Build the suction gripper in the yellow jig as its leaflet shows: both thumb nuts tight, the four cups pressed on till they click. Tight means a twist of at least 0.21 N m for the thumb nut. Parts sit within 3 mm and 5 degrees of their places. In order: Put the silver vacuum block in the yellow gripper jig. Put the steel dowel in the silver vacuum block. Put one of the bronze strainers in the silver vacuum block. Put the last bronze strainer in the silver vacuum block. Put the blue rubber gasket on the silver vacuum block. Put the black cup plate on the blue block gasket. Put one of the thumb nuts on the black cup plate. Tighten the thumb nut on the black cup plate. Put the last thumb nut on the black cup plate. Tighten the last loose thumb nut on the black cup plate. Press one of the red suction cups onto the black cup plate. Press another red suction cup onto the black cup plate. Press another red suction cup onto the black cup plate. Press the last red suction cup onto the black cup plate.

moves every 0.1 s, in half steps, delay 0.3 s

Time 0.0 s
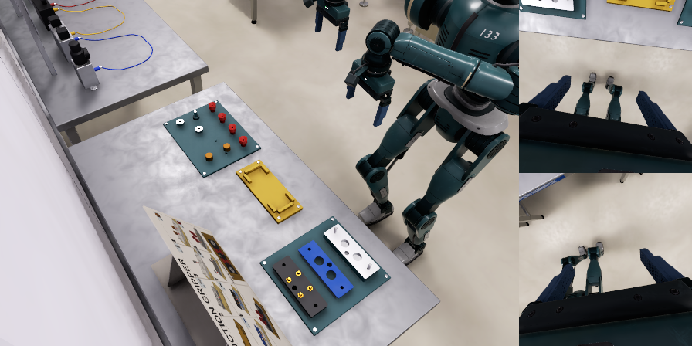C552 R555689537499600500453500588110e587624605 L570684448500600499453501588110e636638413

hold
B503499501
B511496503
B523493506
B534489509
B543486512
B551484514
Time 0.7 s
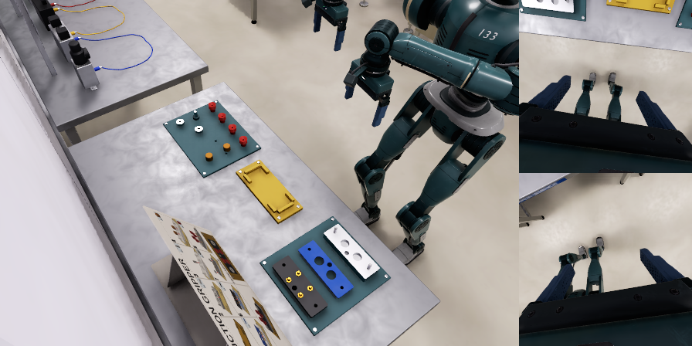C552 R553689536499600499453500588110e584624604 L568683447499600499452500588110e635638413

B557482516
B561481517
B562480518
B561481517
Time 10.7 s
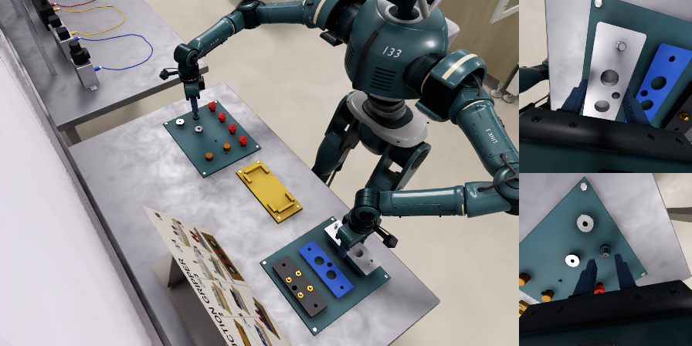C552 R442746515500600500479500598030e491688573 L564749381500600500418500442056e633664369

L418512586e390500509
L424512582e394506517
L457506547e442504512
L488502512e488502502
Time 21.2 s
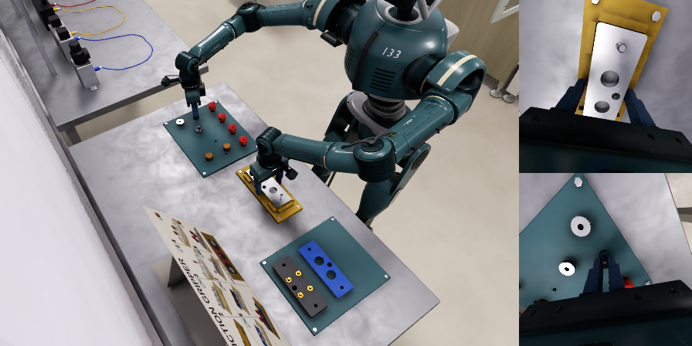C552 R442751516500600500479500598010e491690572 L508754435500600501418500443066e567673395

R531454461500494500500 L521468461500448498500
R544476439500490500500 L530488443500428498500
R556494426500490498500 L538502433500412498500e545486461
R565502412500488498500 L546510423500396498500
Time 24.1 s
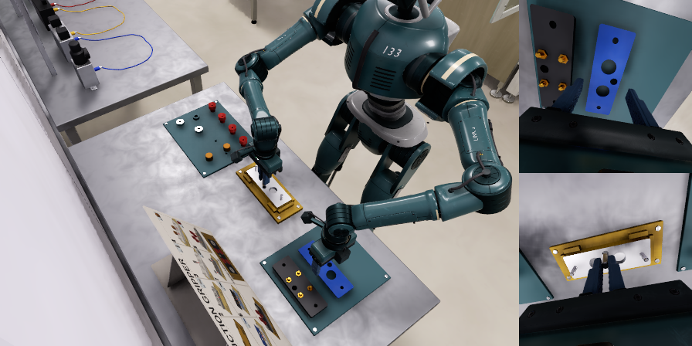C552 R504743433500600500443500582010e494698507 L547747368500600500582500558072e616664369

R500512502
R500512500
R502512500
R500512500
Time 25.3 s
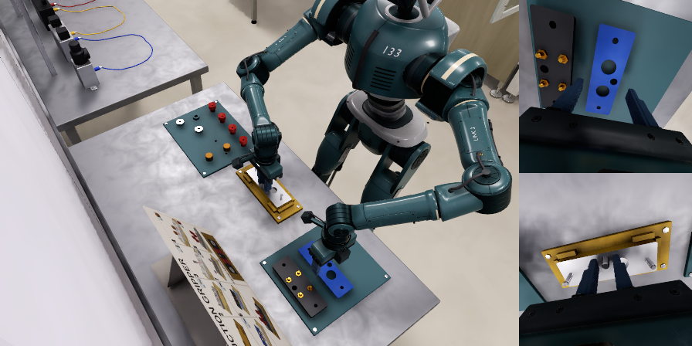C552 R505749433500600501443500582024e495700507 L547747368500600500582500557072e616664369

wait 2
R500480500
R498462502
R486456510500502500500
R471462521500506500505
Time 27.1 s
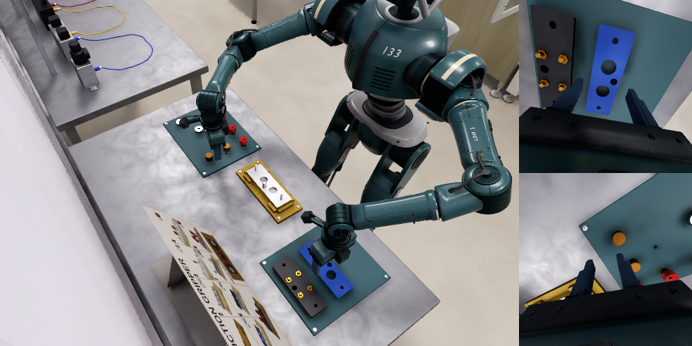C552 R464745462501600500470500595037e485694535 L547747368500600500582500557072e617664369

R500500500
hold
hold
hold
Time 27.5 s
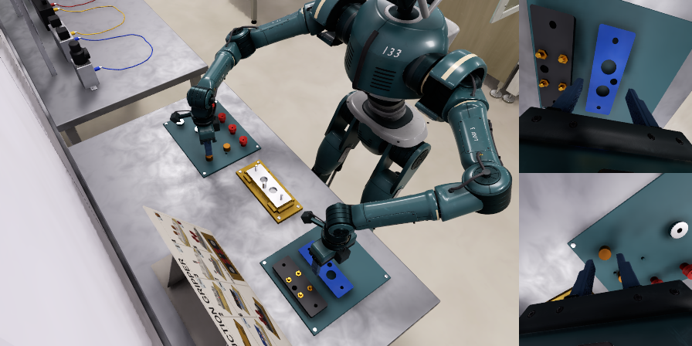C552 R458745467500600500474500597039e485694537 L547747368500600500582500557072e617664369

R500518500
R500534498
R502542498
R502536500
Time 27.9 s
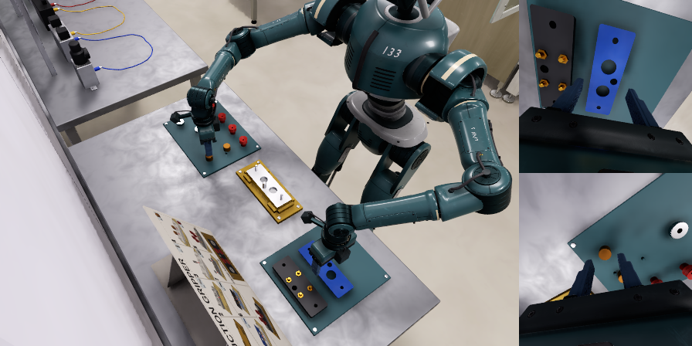C552 R458745466500600500474500597040e485694537 L547747368500600500582500557072e616664369

R500522500
hold
R500500500
R500498500500500500471
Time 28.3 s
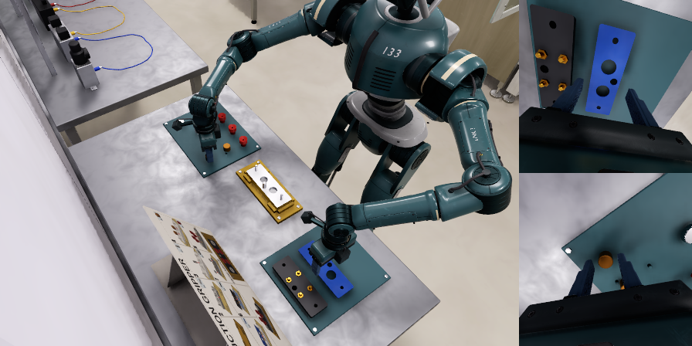C552 R458754466500600500474500597040e486696537 L547747368500600500582500557072e616664369

hold
R500500500
hold
hold
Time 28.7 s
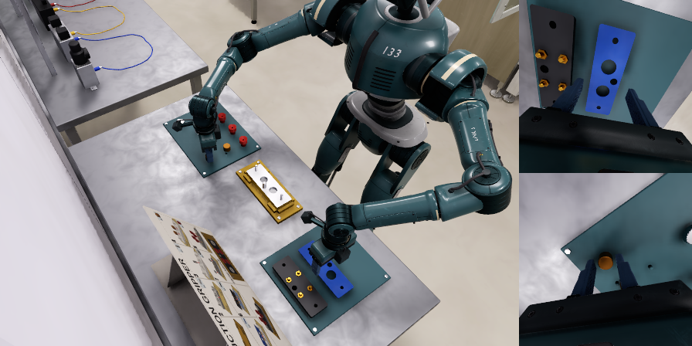C552 R458754466500600500474500597029e486697536 L547747368500600500582500557072e616664369

hold
R500482500
R500460500
R502436498e494482502
R506428496e492480498
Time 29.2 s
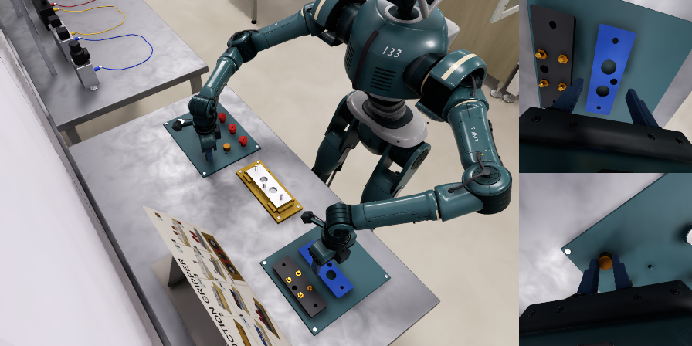C552 R458754466500600500474500597023e486697536 L547747368500600500582500557072e616664369

R524436483
R543456469
R565478454
R580494444
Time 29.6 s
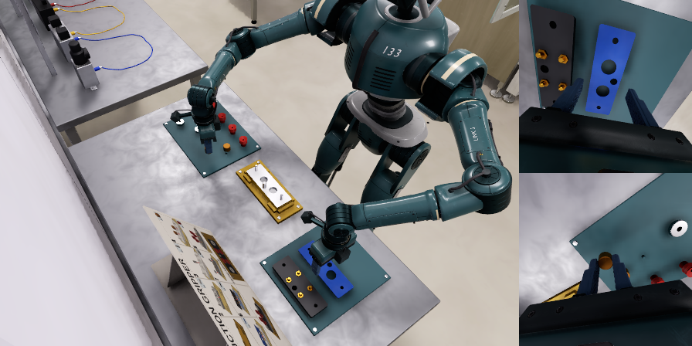C552 R459742466500600500474500596022e484693537 L547747368500600500582500557072e616664369

R596502435
R604502429500502500500
R608502427e526520427
R606500427e526508425
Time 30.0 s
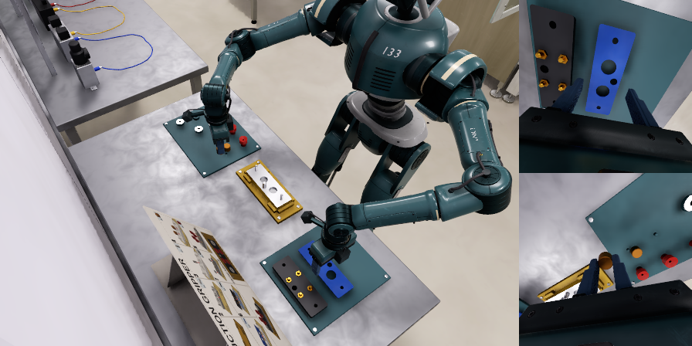C552 R472736457500600500474500597022e485693530 L547747368500600500582500557072e617665369

R598502433e522492429
R584504442
R569514452
R549526467
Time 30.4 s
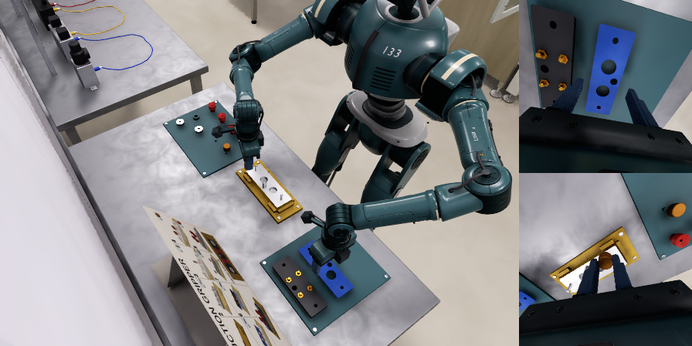C552 R495736441499600501475499597022e489695515 L547747368500600500582500557072e616664369

R528534483
R510536494
R502524498
hold
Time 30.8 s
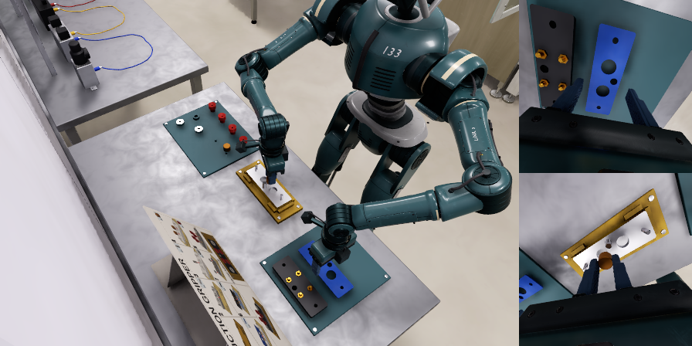C552 R510740431499600501475499597022e495696504 L547747368500600500582500557072e616664369

hold
hold
R500502500
R500506500
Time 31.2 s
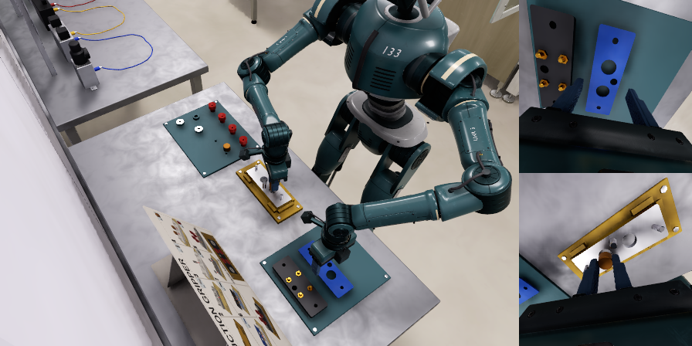C552 R511745430499600501475499597022e496698503 L547747368500600500582500557072e616664369

R500510500
R500510500498500500500
R500512500
R500512500
R500510500
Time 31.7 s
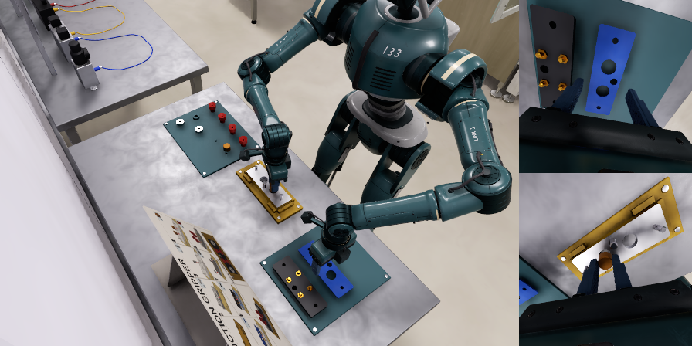C552 R511746430499600501475499597022e496698503 L547747368500600500582500557072e616664369

R500510500
R500512502
R500512502500500500515
R500508500500500500507
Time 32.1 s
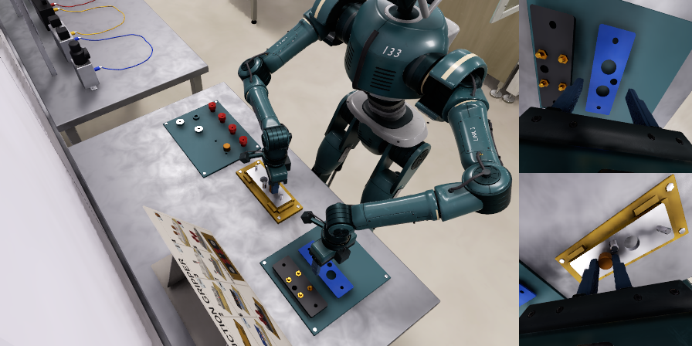C552 R511748430499600500475500597022e496699504 L547747368500600500582500557072e616664369

hold
hold
hold
hold
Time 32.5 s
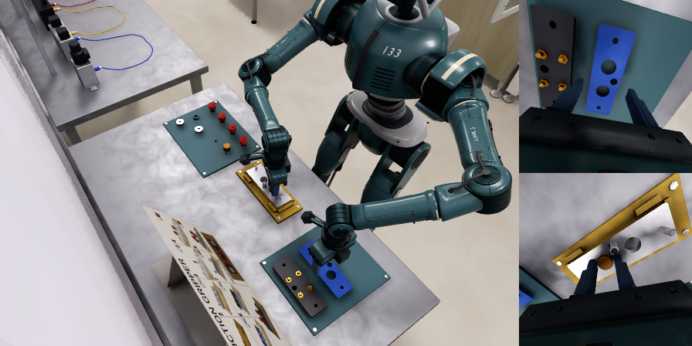C552 R511751430499600500475500597030e497700504 L547747368500600500582500557072e616664369

R500482500
R498464500
R494452506500498500500
R486452516500494500500
R473468533500490500500
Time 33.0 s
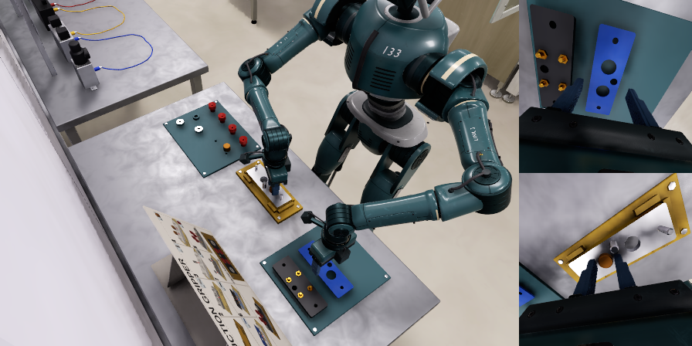C552 R511748430499600499475500597029e497699504 L547747368500600500582500557072e616664369

R461488547500486498503
R448504566502480498500e474506569
R436510580502476500500
R429512588500474500500
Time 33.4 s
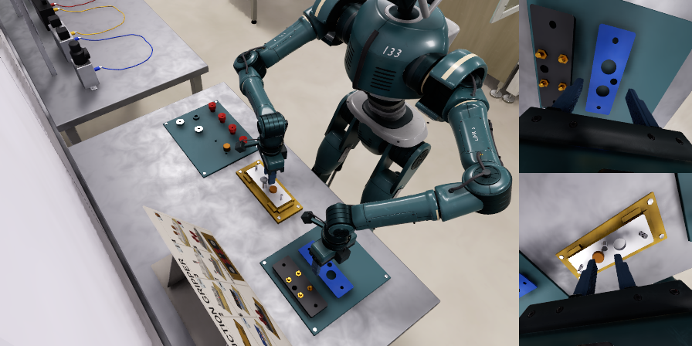C552 R507740435499600499469501595030e493695507 L547747368500600500582500557072e616664369

R425512592500472500504
R423514594500472500500
R427512592500472500500
R432510584502474500500
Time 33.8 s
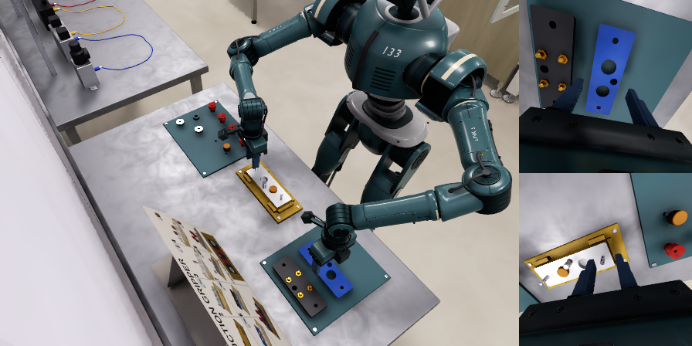C552 R493742452500600499453501588036e487695525 L547747368500600500582500557072e616664369

R440510574502478500500
R456508553500484502500
R473504535500490502503
R486502516
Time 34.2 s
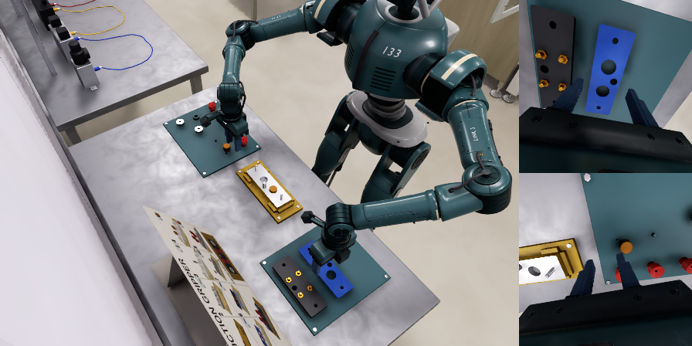C552 R477744471500600500436500577036e484692545 L547747368500600500582500557072e617664369

hold
hold
hold
hold
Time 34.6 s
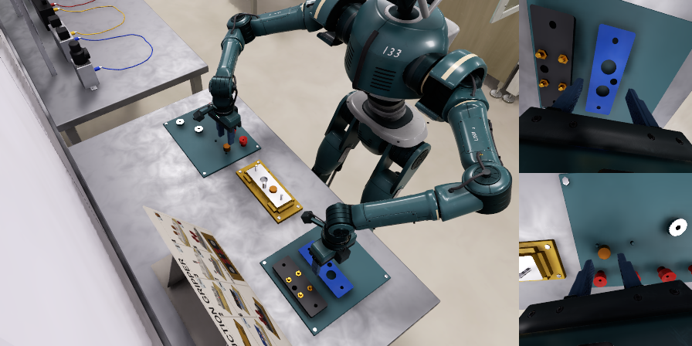C552 R472745478499600499431500572039e485690553 L547747368500600500582500557072e617664369

hold
R500518498
R502534496502500498500
R502540498
R500534498
R500522500
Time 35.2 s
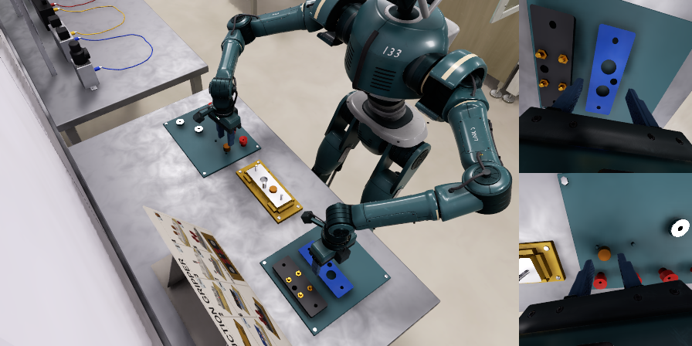C552 R472748478500600500431500573039e485691552 L547747368500600500582500557072e616664369

hold
hold
R500500500500498500471
hold
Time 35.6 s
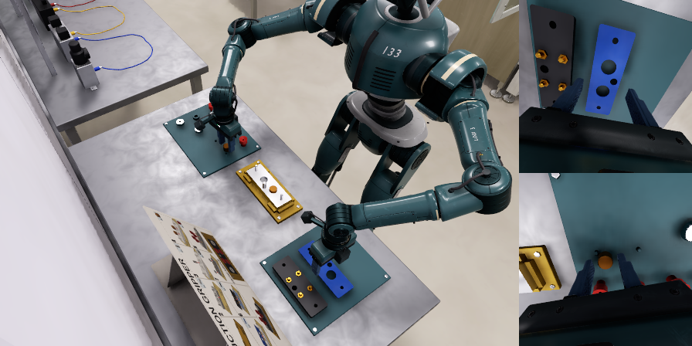C552 R472754477500600500431500573039e486693551 L547747368500600500582500557072e616664369

hold
hold
hold
hold
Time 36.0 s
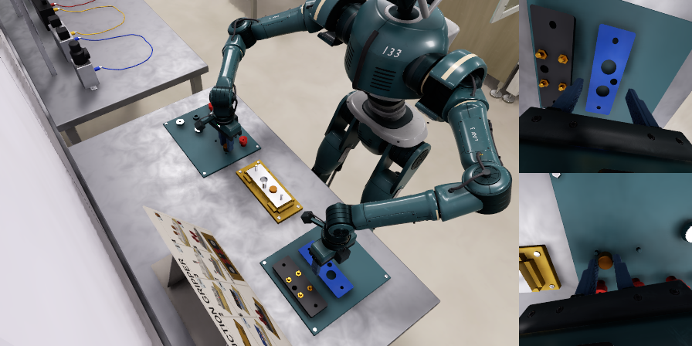C552 R472754477500600500431500572024e486693551 L547747368500600500582500557072e616664369

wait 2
R500480500 L498518502
R500458498 L496534504
R500438496 L498538504
R504430494 L500532502500500500476
R517438479500498500500 L500520500
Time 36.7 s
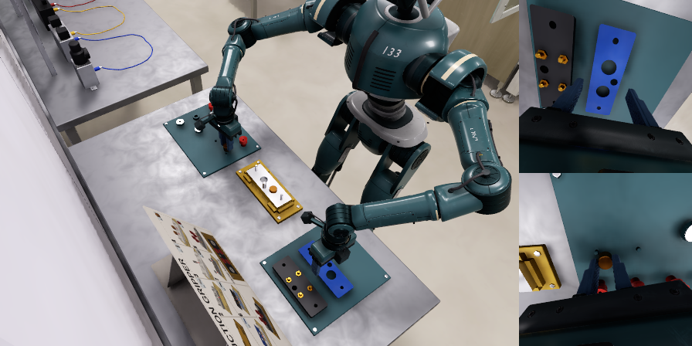C552 R472752477500600500431500572022e485693551 L547749368500600500582500558072e616665369

R533456461500494500500
R550478443500490500500
R562494428500488500500
R574502414500488500500
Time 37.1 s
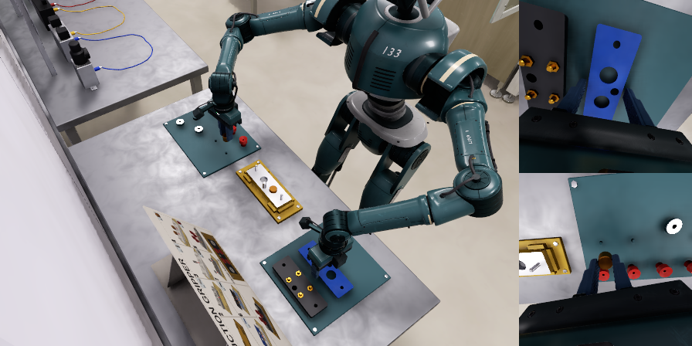C552 R474739475500600500430500572022e484688550 L546755368500600500582500558058e614668370

R579502408500486500500
R575502412500486500500 L500500500500500500490
R566504422498488500500
R552514438498490500500
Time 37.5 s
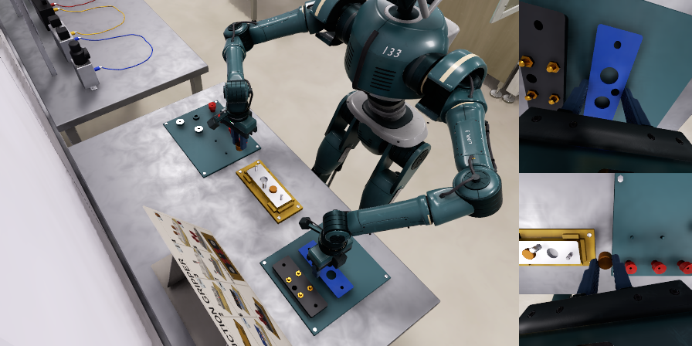C552 R487736460500600500425500566022e483689535 L546755368500600500582500557055e614668370

R537526457e521520455
R521536477500496500500
R510536492
R502522498
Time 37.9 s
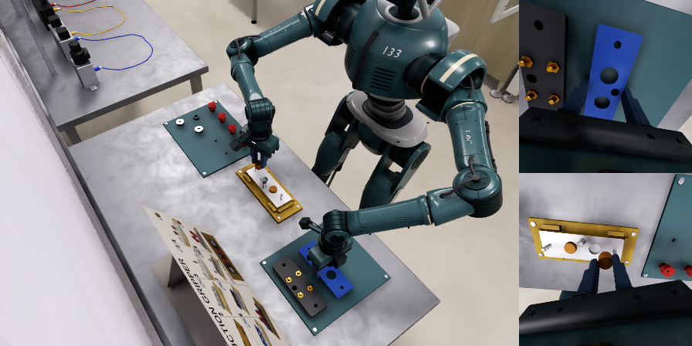C552 R501738443500600500419500558022e487691517 L546755368500600500582500557055e614668370

hold
hold
hold
R500502502
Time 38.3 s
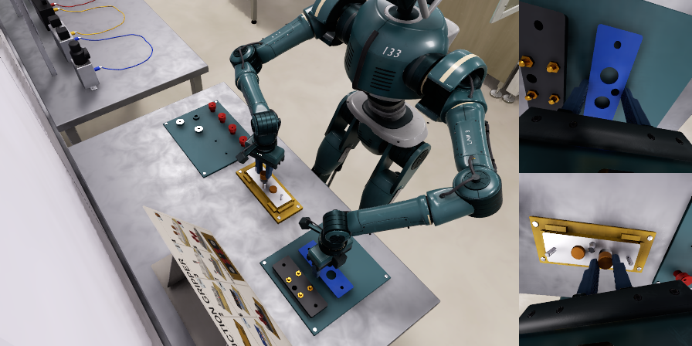C552 R504744440500600501418499557022e490695514 L546755368500600500582500557055e614668370

R500508502
R500512500
R500512500
R500510500
R500510500498500500500
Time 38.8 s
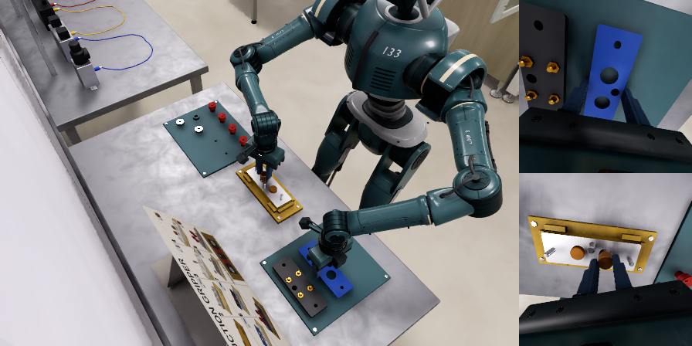C552 R504746440500600501418499557022e490695514 L546755368500600500582500557055e614668370

R500510500
R500512502
R500512500
R500512500500500500514
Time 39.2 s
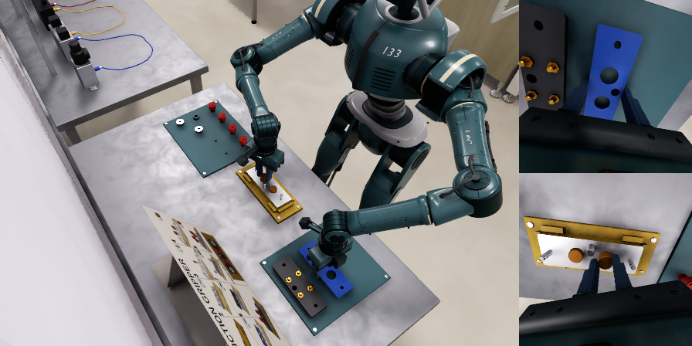C552 R504748440500600500418500557022e490696514 L546755368500600500582500557055e614668370

R500508500500500500507
hold
hold
hold
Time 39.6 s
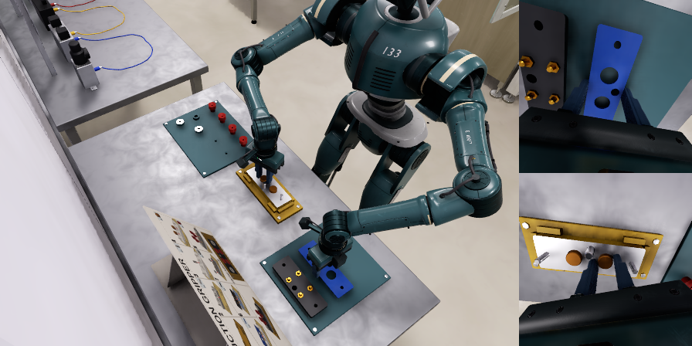C552 R504751440500600500418500557031e490697515 L546755368500600500582500557055e614668370

hold
R500480500 L500482500
R498462500500502500500 L500462500
R492450506500510500500 L498442502500504500500
R482450517500520500500 L494434508500512500500
R467468529500538500500 L487446528500532500500e496468502
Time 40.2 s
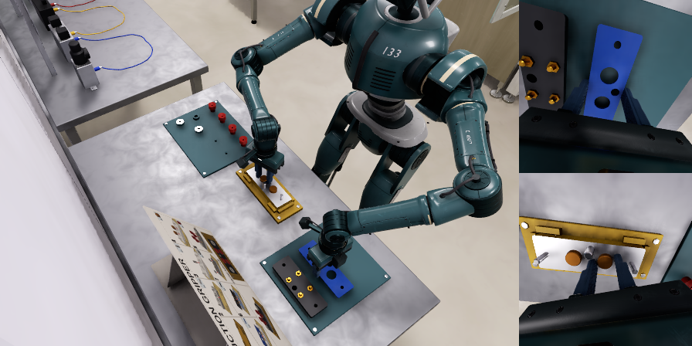C552 R504749440500600500418500557029e490697515 L546754368500600500582500557055e614668370

R453490541500556500503 L479464551500556500500e484480502
R436504556502576498500e490510560 L470484569500580500500e470492503
R424506568502592498500 L464498579500594500500e458496507
R414510579502604500500 L461504587500604500500e444500512
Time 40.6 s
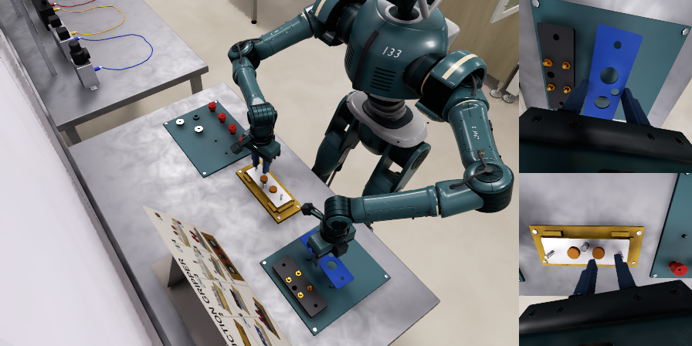C552 R500740444499600499428500570029e487693518 L545742371500600500588500547055e616662369

R408508581500610502504 L459502593502608500500e442502514
R404510583500614500500 L461504595502612500500e438504518
R404510583500614500500 L461504595500612500500e437502522
R406510585502614500500 L459504595500612502500e431506528
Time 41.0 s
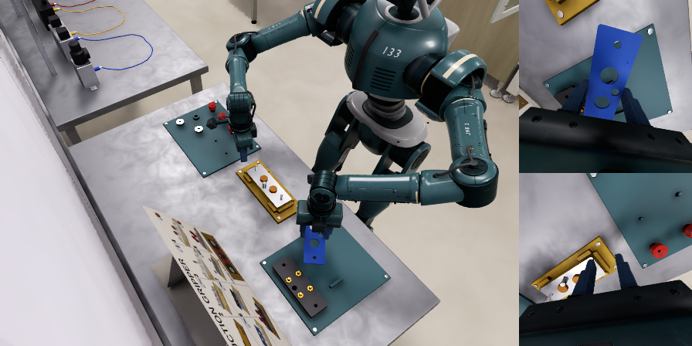C552 R484741458500600500486500599032e485695533 L538740387500600499598500482055e607661371

R406510585502612502503 L459502595502612502500e431508532
R406510583500612502500 L459502593502612500500e429508538
R406510583500614502500 L459504593500612500500e431506542
R408508581500610500500 L461504593500612502500e431510548
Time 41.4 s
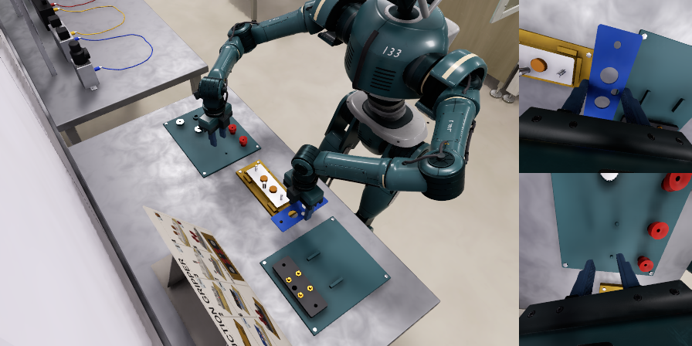C552 R464743476501600500566499575036e486695548 L529741408500600499552500414055e592662376

R412508577500604500503 L463502591502608502500e439508548
R424506566502590502500 L466502579502594500500
R440506554502572502500 L472502563500576500500
R459504537500550502500 L481500545500554502500
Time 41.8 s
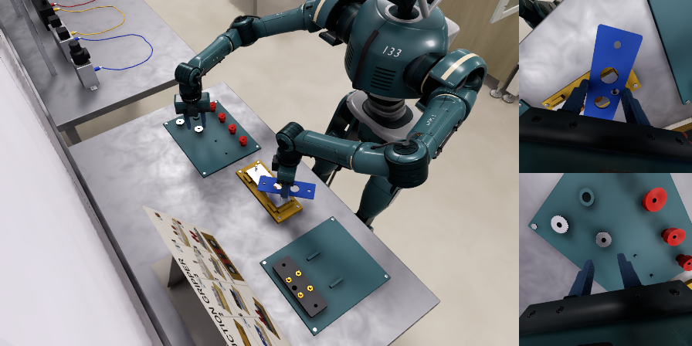C552 R444745494501600500600499501039e487694556 L520742428500600499471499404055e577663385

R475502523500532502500 L489500528500536502500
R486500510500516502500 L494500514
L498502504500506500500
hold
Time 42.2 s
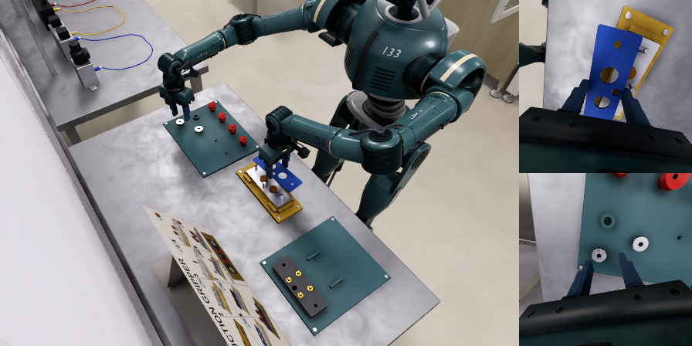C552 R431747506501600500585499448042e487693556 L514742442500600500423500436055e567665394

hold
hold
hold
L496502490
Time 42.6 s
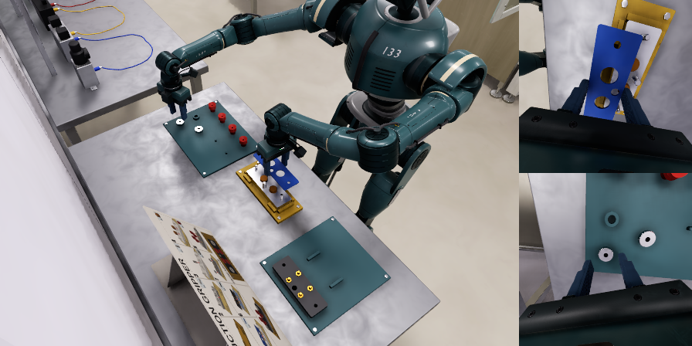C552 R429747507500600499581500442042e486693556 L514742444500600500418500443055e566665395

L489504480
L481506469
L479508465
L481508469
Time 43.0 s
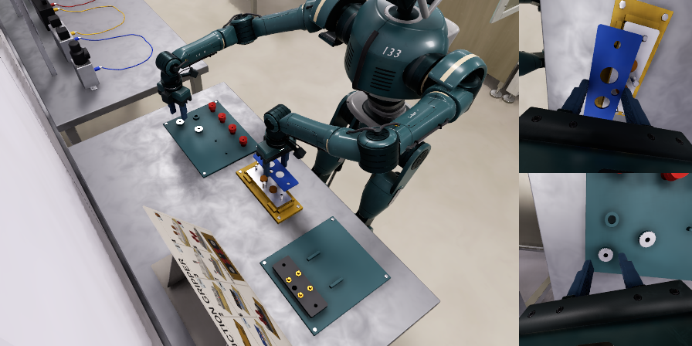C552 R429747507500600500582500442042e486693556 L513743443500600500418499443055e567666395

L487506478
L494502488
hold
hold
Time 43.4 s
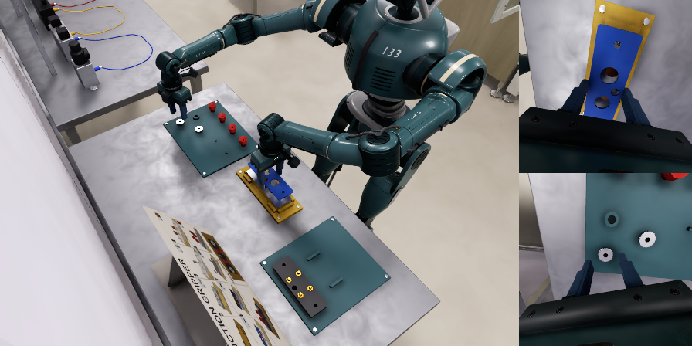C552 R429747507500600500582500442042e486693556 L509744436500600500418500443055e567667394

hold
L500502500
L500508500
L500512502
L500512500
L500510500
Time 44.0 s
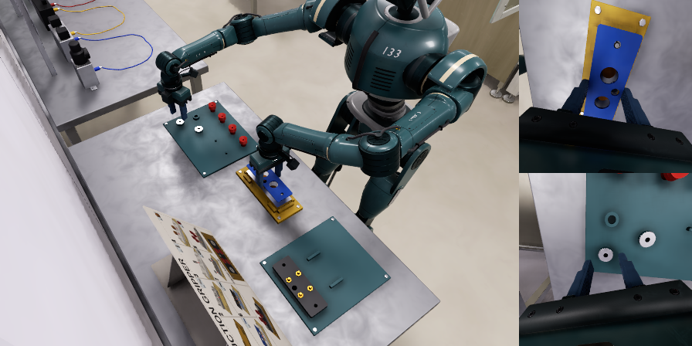C552 R429747507500600500582500442042e486693556 L508744435500600500418499443055e567667394

L500510500
L500512500
L500512500
L500512500
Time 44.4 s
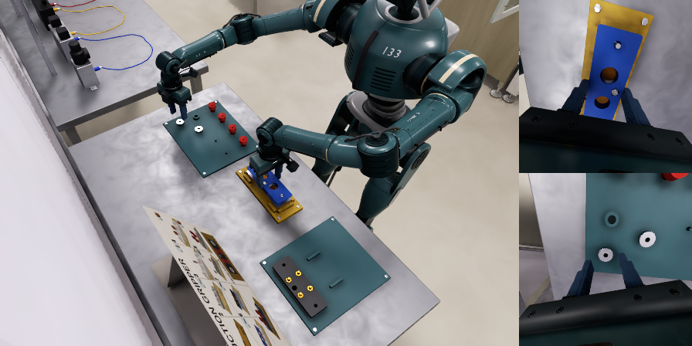C552 R429747507500600500582500442042e486693556 L508747435500600500418500443055e567669394

L500512500
L500510500
hold
hold
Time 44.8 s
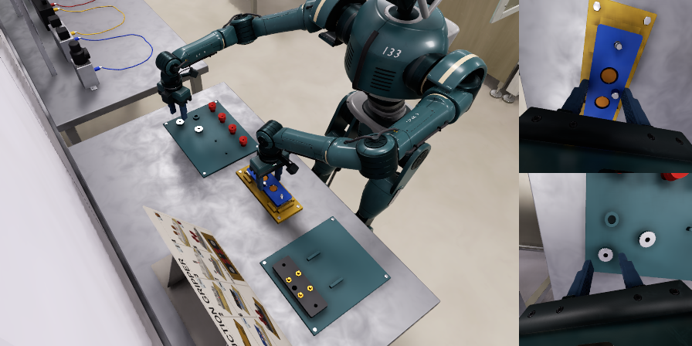C552 R429747507500600500582500442042e486693556 L508749435500600500418500443055e567670395

hold
L500500500500500498514
L500500500500500498511
hold
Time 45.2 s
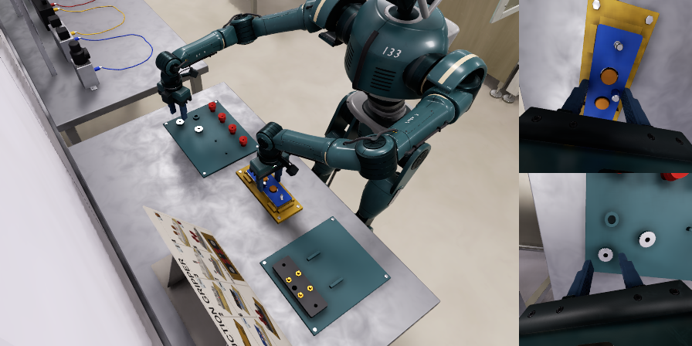C552 R429747507500600500582500442042e486693556 L508751435500600500418499443055e567671395

hold
L500490500
L500472500
L502454494
L504448484
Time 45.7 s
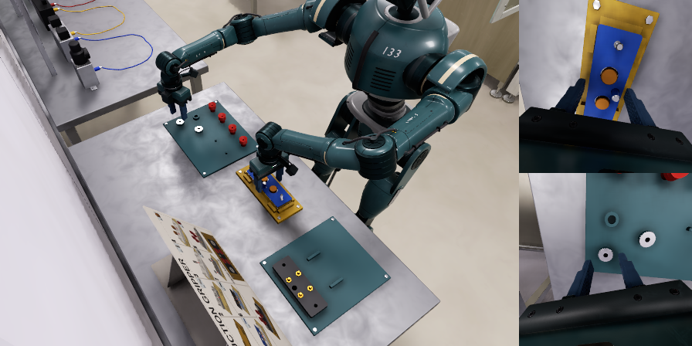C552 R429747507500600500582500442042e486693556 L508751435500600500418500443066e567671395

L509458466
L514480444
L520498417
L527508395
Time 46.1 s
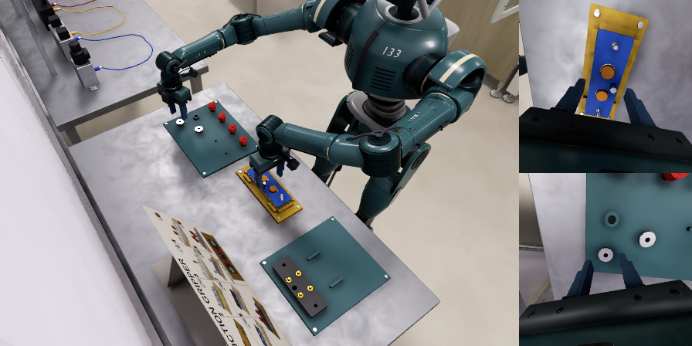C552 R429747507500600500582500442042e486693556 L509742434500600500418500443066e568666393

L531512383500498500503e561498454
L532512377
R500500500 L532510373
L532512373
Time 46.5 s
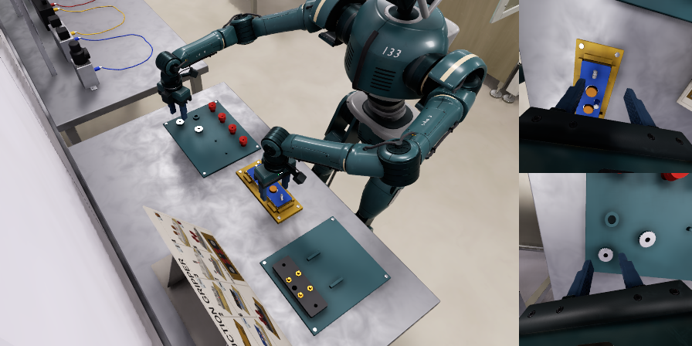C552 R429747507500600500582500442042e486693556 L513740417500600500418500443066e578665385

L532512373
L532510375
L532510379498500500503
L531510387
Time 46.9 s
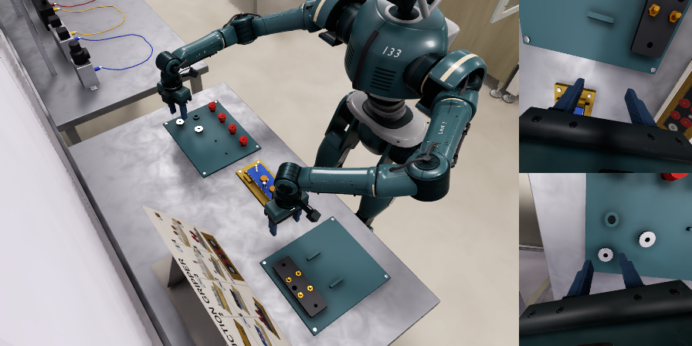C552 R429747507500600500582500442042e486693556 L520743390500600500418500442069e591666377

L525508409
L516504438
L509502464
hold
